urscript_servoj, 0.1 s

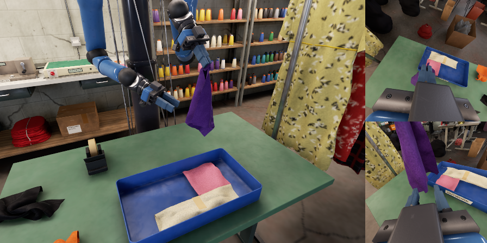R joints -16 -21 111 45 -35 -50, 445 -21 216, 68 61 -41, 67 -74 0, 40. L joints -32 7 129 -30 -98 29, 517 75 387, 70 14 -70, 21 -98 1, 2. Torso joints 831. Base. Camera 1117 -287 548, -79 36 -49, 42 91 -1
servoj([-0.2707, -0.3692, 1.9434, 0.7778, -0.6165, -0.8765]) # right
rq_move(147) # right
servoj([-0.5521, 0.1253, 2.2508, -0.5197, -1.7106, 0.5072]) # left
rq_move(250) # left
set_torso([0.831])
set_base([0.000, 0.000, 0.0000])

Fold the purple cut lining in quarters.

rq_move(247) # left
set_base([0.000, 0.000, 0.0001])
